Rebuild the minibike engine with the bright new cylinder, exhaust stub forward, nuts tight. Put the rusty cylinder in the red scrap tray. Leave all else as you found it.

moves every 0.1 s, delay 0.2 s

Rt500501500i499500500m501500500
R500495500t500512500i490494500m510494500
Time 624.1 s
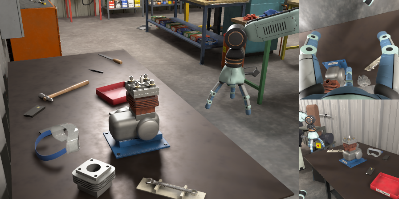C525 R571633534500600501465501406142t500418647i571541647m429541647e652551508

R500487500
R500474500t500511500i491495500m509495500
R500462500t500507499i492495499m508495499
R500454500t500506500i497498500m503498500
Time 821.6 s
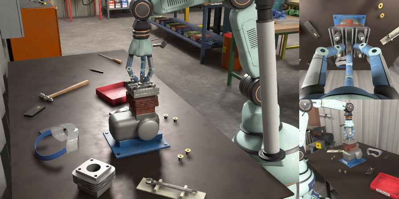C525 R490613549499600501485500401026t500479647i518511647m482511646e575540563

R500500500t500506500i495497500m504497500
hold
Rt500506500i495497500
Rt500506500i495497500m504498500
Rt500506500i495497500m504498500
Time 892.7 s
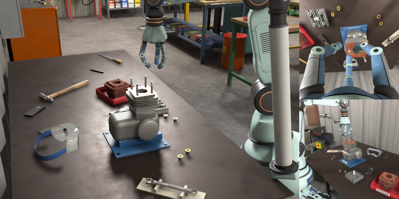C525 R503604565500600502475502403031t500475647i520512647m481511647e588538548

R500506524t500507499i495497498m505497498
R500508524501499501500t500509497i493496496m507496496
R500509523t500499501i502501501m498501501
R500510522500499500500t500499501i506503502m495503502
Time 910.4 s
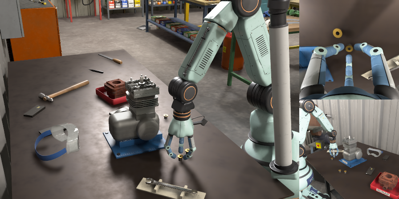C525 R525673511500600500482500402030t500477646i519512646m480511646e572543538

hold
Rt500505500i497497500m504498500
hold
Rt500505500i497498500m504498500
Rt500505500i496498500m504498500
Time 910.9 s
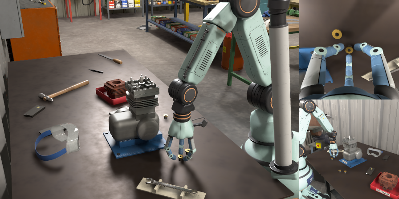C525 R525674511499600500482500402027t500479647i518511646m481510647e572543538

Rt500505500i496498500m504498500
Rt500505500i496498500m504498500
Rt500501499i499499499m502499499
Rt500503498i495497497m505497497
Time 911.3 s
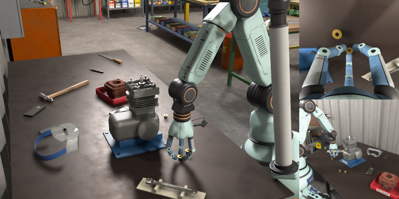C525 R525674511499600500482500402018t500484647i515509647m485508647e572543538

hold
hold
Rm504498498
hold
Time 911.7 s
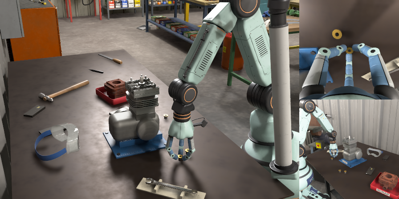C525 R525674511499600500482500402017t500484646i515509646m486508646e572543538

hold
R500493500
R500485501
R498473503
R495463505
R493455508
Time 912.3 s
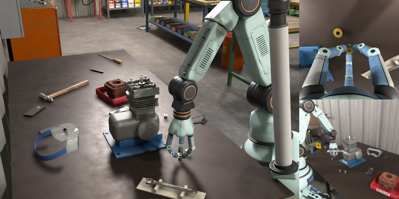C525 R525671511499600501482500402017t500484646i515509646m485508646e574542539

R493451509
R493447510
R493448510
R492449510
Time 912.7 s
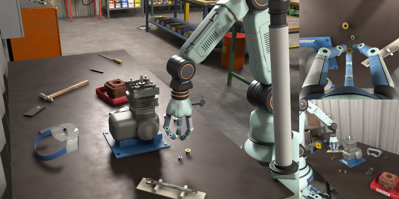C525 R522652514499600500482500402017t500484646i515509646m485508646e586538544

R492447510
R492449510
R489450512
R484455519
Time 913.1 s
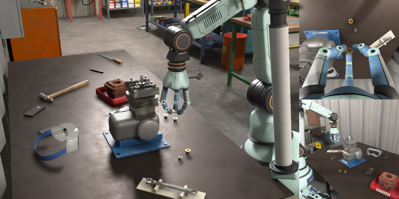C525 R519629519499600500482500402017t500484646i515509646m485508646e596536548

R479461526
R474471534
R470482538
R470492537
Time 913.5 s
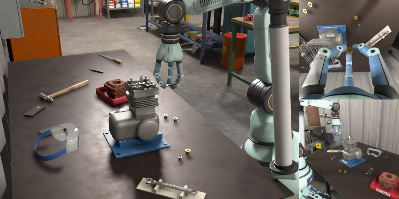C525 R513608527499600500482500402017t500484646i515509646m486508646e597536548

R474500533
R485509520
R495515507
R499510500
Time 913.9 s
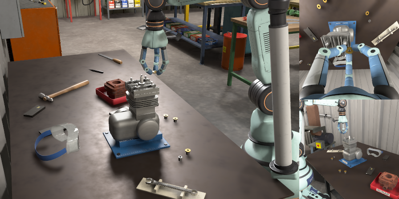C525 R501603543500600500482500402017t500484646i515509646m486508646e588538547

R500504499
hold
R500500500
hold
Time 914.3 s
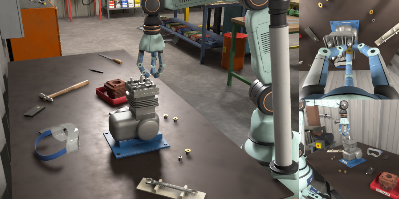C525 R500607544500600501482501402017t500484646i515509646m486508646e586538547

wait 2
R500506500
R500511499
R500512499
R499512499
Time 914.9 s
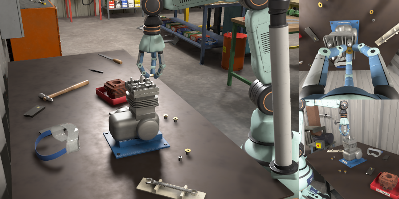C525 R500609544499600501482501402017t500484646i515509646m486508646e586538547

R500508500
R500505500
R500504500
R500505500
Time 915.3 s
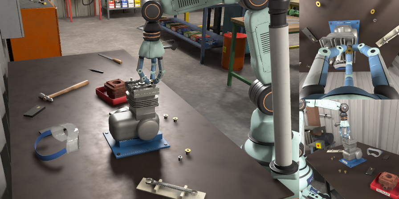C525 R500613544500600501482501402017t500484646i515509646m486508646e586538547

R500506500
R500506500
hold
R500501500
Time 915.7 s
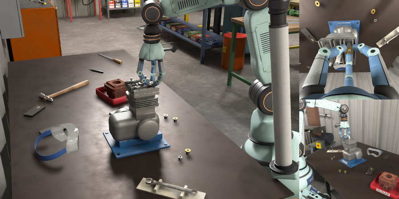C525 R500615544500600501482501402017t500484646i515509646m486508646e585538547

hold
hold
Rt500502499i498499499m502499499
Rt500499500i500500501m501500500
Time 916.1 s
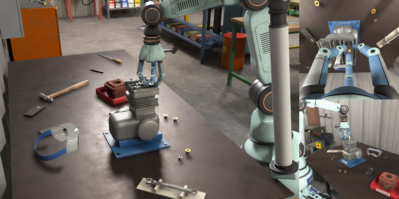C525 R500616544499600501482501402019t500483647i516509647m485508647e585538547

Rt500498500i502501500m498501500
Rt500496500i503502500m496502500
hold
Rt500497500m498501500
Rt500498500m499501500
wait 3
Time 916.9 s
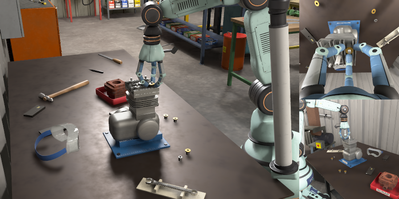C525 R500616544499600501482501402026t500479646i518511646m482510646e585538547

R500495500t500502499i497498499m503499499
R500488500500499500500t500504499i495497498m505497498
R500479500500496500500t500501500i498499500m502499500
R502474498500492500500t500503499i497498499m503498499
R510480488500486500500t500500501i500500501m500500501
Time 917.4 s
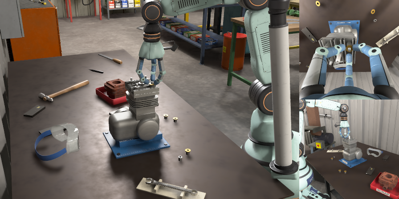C525 R500612544500600501483501401021t500481646i515509645m484509645e586538547

R519490476500481500500t500503499i497498499m503498499
R527500466500478500500t500499501i502501501m498501501
R530508462500476500500
R528519464499474499500
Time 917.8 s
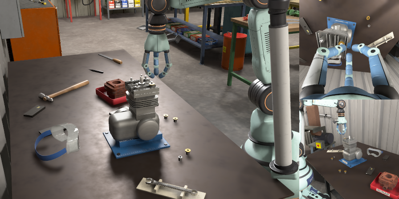C525 R505606537499600501506501400017t500483646i514508646m486508645e590537547

R524529469499473499500
R518540477500474499500
R512546484500476500500
R510550488499476500500
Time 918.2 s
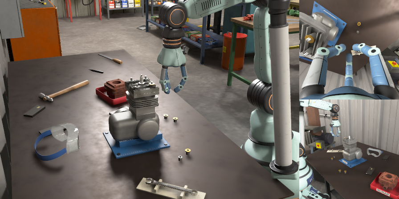C525 R516615522499600501544502410021t500481646i516509646m484509646e597536549

R508550490499476499500
R508549490500477500500
R508550490500477500500
R508550490500477500500
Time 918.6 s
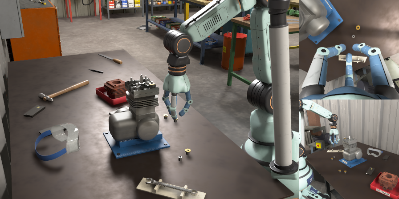C525 R520637517500600501574501432022t500481647i516509646m484509646e593537547

R508549491500477500500
R506543493499480500500
R504537495499483500500
R502528497500487501500
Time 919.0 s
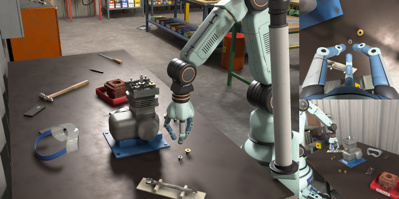C525 R524659512500600501592501462022t500481647i516509646m484509646e583539543

R501518499500492501500
R500508500500496500500
hold
hold
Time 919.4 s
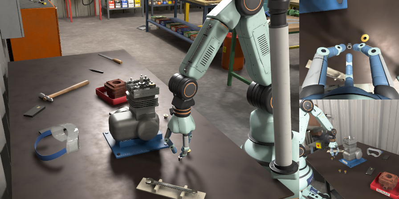C525 R525670511499600501597501478022t500481647i516509646m484509646e575542539

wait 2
R500504500500501500500
R500508500500502500500
R500509499
R500508500
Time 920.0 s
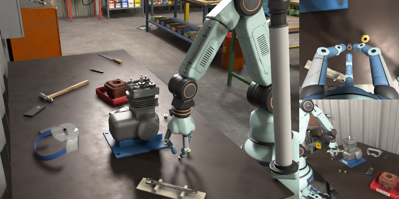C525 R525671511500600501598501478022t500481647i516509646m484509646e574542539

R501508500
R500507500
hold
hold
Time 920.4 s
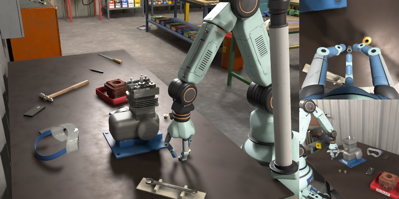C525 R525674511500600501597501477022t500481647i516509646m484509646e571543537

Rt500505500i496498500m504498500
hold
Rt500505500i496498500
Rt500502500
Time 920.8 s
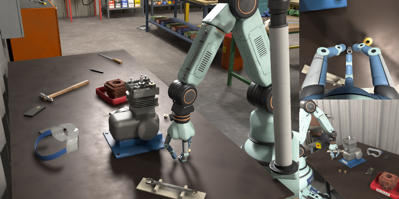C525 R525675511500600501597501477019t500483647i515509647m485509646e570544537

Rt500505498i493496497m507496497
Rt500501500i498499500m502499500
Rt500508496i491494495m509495495
Rt500515492i482490488m518490488
Rt500519489i477487483m523487483
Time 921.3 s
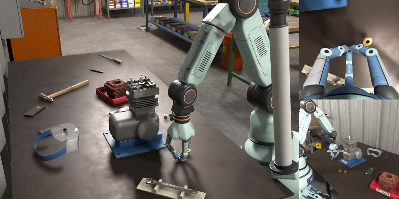C525 R525675511500600501597501477011t500487646i512507646m488507646e570544537

Rt500517491i479488485m521488486
Rt500516490i479488485m521488485
Rt500516490
hold
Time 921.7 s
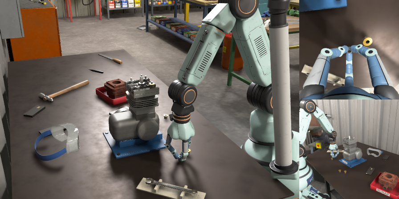C525 R525675511500600501597501477007t500489645i510506645m490506645e570544537

R500499500t500517490i478487484m522487485
R500493500i477487483m522487484
R500485501
R498473503
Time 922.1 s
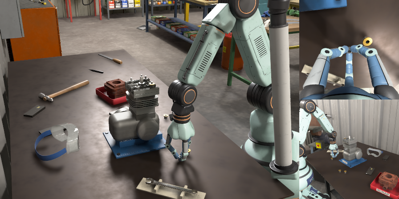C525 R525675511500600501597501477007t500490645i510506645m490506645e571544537

R495463506500499500500
R494454508
R493449509500499500500
R493448509500498500500
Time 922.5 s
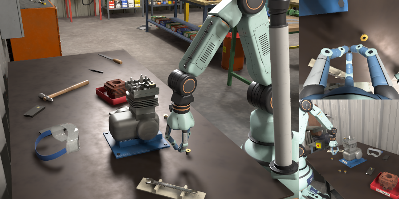C525 R523661513499600501597501477007t500490645i510506645m490506645e582539543

R492447509
R492446509500499499500
R492447509500499499500
R492448510500498500500
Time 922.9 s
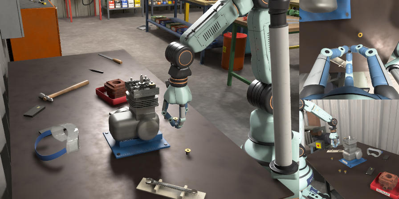C525 R520638517499600501598501479007t500490645i510506645m490506645e594537547

R490448512
R486454518500499499500
R479461525500498499500
R473471533
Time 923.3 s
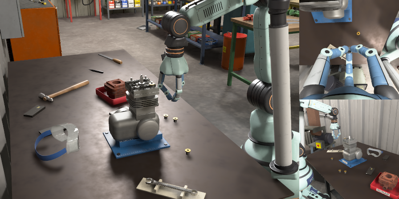C525 R517617521499600500598501481007t500490645i510506645m490506645e598536549

R469481539501499500500
R470492538501499500500
R473500533501499500500
R483510520
